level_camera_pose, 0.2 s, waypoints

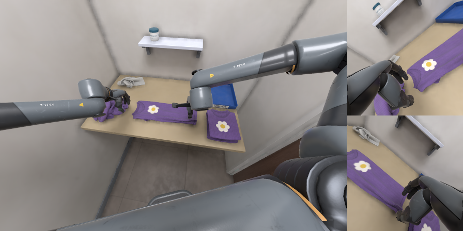R 84 476 393, -1 100 0, 10 0 99, 42, tips 17 17 123, 26 76 125, 6 76 124, -15 76 121. L -267 476 436, 0 100 -1, -12 -1 -99, 42, tips 17 -17 123, 26 -76 125, 6 -76 125, -15 -76 121. Base. Head -12 52. Camera 632, 0 79 62, 100 0 0
R521619348499600500510500599042t500500500i500500500m500500500r500500500 L433619359500600499488499401042t500500500i500500500m500500500r500500500 B500500500 E500500

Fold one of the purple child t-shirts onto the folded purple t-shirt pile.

R526619348499600500515500599042m500501500r500499500 L439619362500600500484500401042i500499500 B500500519 E499500
